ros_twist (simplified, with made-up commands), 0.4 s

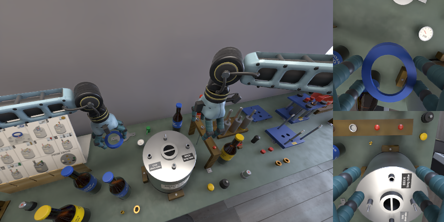R 394 -132 1029, 0 1 -100, -97 -26 0, 67, tips 19 -42 131, 19 42 131, -19 41 131, -19 -42 131. L 403 225 935, 1 0 -100, 56 -83 0, 61, tips 18 38 131, 19 -40 131, -19 -39 131, -19 40 131. Base. Head 0 45. Camera 134 1 1367, 71 0 -71, 0 -100 0

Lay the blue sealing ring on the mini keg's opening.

right_twist: {linear: {x: 0.061, y: -0.184, z: 0.064}, angular: {x: 0.00, y: 0.00, z: 0.00}}
right_gripper: {position: 0.068}
right_thumb: {thumb_x: 0.000, thumb_y: 0.000, thumb_z: 0.000}
right_index: {index_x: 0.000, index_y: 0.000, index_z: 0.000}
right_middle: {middle_x: 0.000, middle_y: 0.000, middle_z: 0.000}
right_ring: {ring_x: 0.000, ring_y: 0.000, ring_z: 0.000}
left_twist: {linear: {x: -0.042, y: -0.211, z: 0.079}, angular: {x: 0.05, y: 0.04, z: 0.00}}
left_gripper: {position: 0.060}
left_thumb: {thumb_x: 0.000, thumb_y: 0.000, thumb_z: 0.000}
left_index: {index_x: 0.000, index_y: 0.000, index_z: 0.000}
left_middle: {middle_x: 0.000, middle_y: 0.000, middle_z: 0.000}
left_ring: {ring_x: 0.000, ring_y: 0.000, ring_z: 0.000}
cmd_vel: {linear: {x: 0.000, y: 0.000}, angular: {z: 0.000}}
head: {pan: 0.00, tilt: 0.00}
